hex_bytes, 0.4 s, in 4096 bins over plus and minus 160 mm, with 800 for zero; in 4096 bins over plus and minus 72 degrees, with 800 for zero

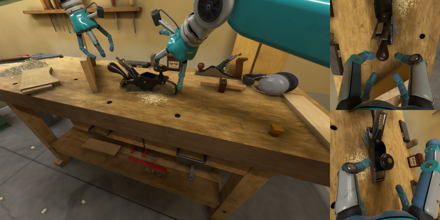R 14 106 412, -36 64 68, 88 -1 48, 80, tips 0 -47 123, 95 0 109, 0 47 123, -93 0 111. L -247 96 515, 28 95 13, 45 -1 -90, 58, tips 0 35 123, 36 0 123, 0 -35 123, -35 0 123. Camera 242, 0 59 81, 100 0 0

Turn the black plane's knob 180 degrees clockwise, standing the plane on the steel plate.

7177D14C180D7F77FC5CE80080080080080080080080080080080080074693758B8008008008B2800800800800800800800800800800800800
